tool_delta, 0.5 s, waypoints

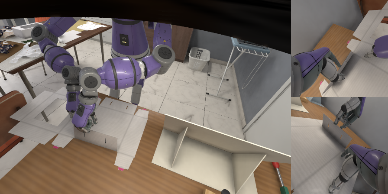R -273 596 492, 7 100 0, 10 -1 -100, 72, tips 15 -13 123, 15 104 124, 6 43 75, -10 40 66. L -179 512 376, 26 95 20, 55 -31 78, 14, tips 15 -26 125, 15 -68 125, 6 -44 74, -10 -40 66. Base. Camera 607, 6 66 75, 100 -10 0

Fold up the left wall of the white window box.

R499495515501500501485t505516504i501487503m500500500r500500500 L508515512499500500499t500500500i500501500m500500500r500500500 B500500500
